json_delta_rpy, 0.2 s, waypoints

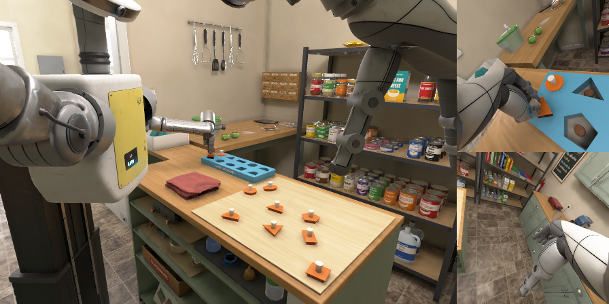R 532 -415 436, 0 0 -100, 100 0 0, 104, tips 9 -10 133, 25 112 135, 7 113 135, -11 113 131. L 251 840 79, -1 3 -100, 10 -99 -3, 7, tips 16 -38 134, 26 -62 136, 7 -60 135, -11 -46 60. Base. Camera 370 -659 515, -1 96 -28, 100 1 0

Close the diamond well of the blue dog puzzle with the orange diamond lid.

{"right": {"position": {"x": -0.1, "y": -0.1, "z": 0.0}}, "left": {"position": {"x": -1.0, "y": -1.5, "z": -4.7}, "rotation": {"roll": 1.4, "pitch": 0.6, "yaw": 0.0}, "grip": 0.00, "thumb": {"thumb_x": 1.0, "thumb_y": -10.0, "thumb_z": -3.0}, "index": {"index_x": -1.5, "index_y": 6.3, "index_z": -2.0}, "middle": {"middle_x": -0.4, "middle_y": 4.7, "middle_z": -2.0}, "ring": {"ring_x": 0.0, "ring_y": 0.1, "ring_z": 0.3}}, "base": {"forward": 0.2, "left": -0.1, "turn_left": 0.0}}
